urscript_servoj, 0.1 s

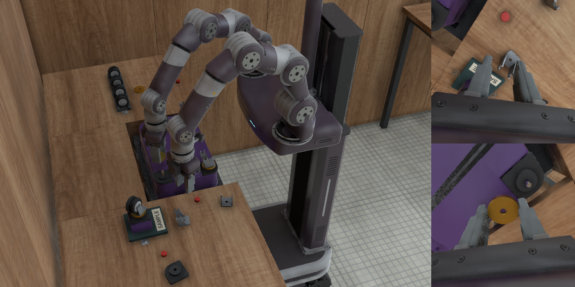R joints -30 44 13 80 -1 44 60, 471 47 88, 0 -1 -100, 49 87 -1, 45. L joints 9 15 34 94 1 37 21, 429 243 120, 0 -1 -100, -50 86 -1, 34. Torso joints 704. Base. Camera 643 1355 1273, -20 -72 -66, -96 28 -1
servoj([-0.5245, 0.7602, 0.2226, 1.3918, -0.0145, 0.7689, 1.0478]) # right
rq_move(133) # right
servoj([0.1500, 0.2569, 0.5961, 1.6467, 0.0184, 0.6438, 0.3613]) # left
rq_move(162) # left
set_torso([0.704])
set_base([0.000, 0.000, 0.0000])

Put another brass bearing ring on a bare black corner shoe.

servoj([-0.5573, 0.7980, 0.2048, 1.3402, -0.0076, 0.7958, 1.0747]) # right
rq_move(160) # right
servoj([0.2446, 0.3924, 0.5385, 1.4929, 0.0061, 0.7156, 0.4325]) # left
set_base([0.000, 0.000, 0.0002])
